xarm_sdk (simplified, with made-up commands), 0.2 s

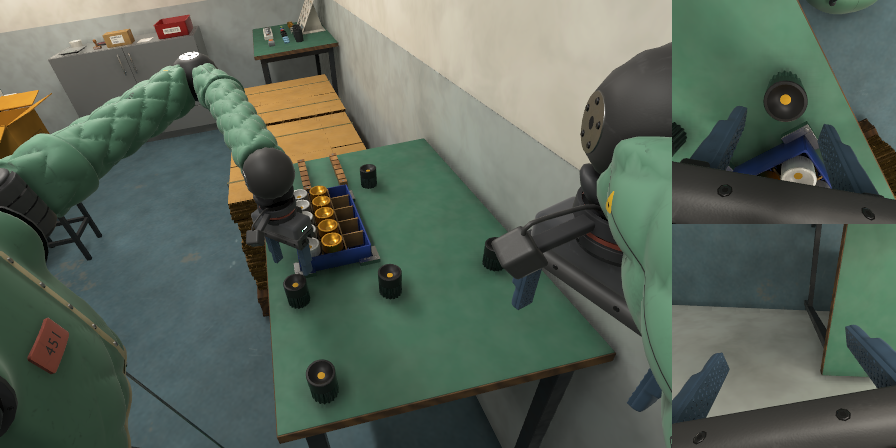R 653 -380 319, 0 0 -100, 0 100 0, 110. L 512 91 113, 0 0 -100, -49 87 0, 68. Base. Camera 395 -490 638, 29 74 -61, 89 -44 -12
right.set_servo_cartesian([653.5, -380.3, 318.6, -180.0, -0.1, 180.0])
right.set_gripper_position(850)
left.set_servo_cartesian([512.0, 90.6, 112.9, -179.9, 0.1, -150.5])
left.set_gripper_position(524)
base.move(0.0, 0.0, 0.0)

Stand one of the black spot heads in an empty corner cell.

right.set_servo_cartesian([653.9, -379.6, 318.6, -180.0, -0.1, 180.0])
left.set_servo_cartesian([506.0, 87.0, 96.7, -179.9, -0.2, -150.5])
